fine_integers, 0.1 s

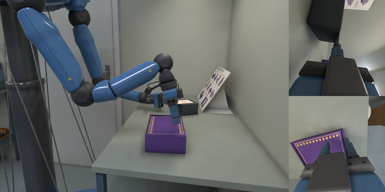R 590 -137 139, 26 -5 -97, -9 -100 2, 50. L 600 329 76, 91 -42 0, 0 1 100, 0. Base. Camera 528 -883 412, -9 97 -24, 100 9 0
58953,-13662,13898,30769,-1379,4046,5011,59971,32872,7620,13792,8838,8781,13,0,0,0

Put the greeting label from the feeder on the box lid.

58945,-13659,13899,30769,-1378,4049,5011,59994,32879,8121,13868,9230,8408,17,-17,3,2
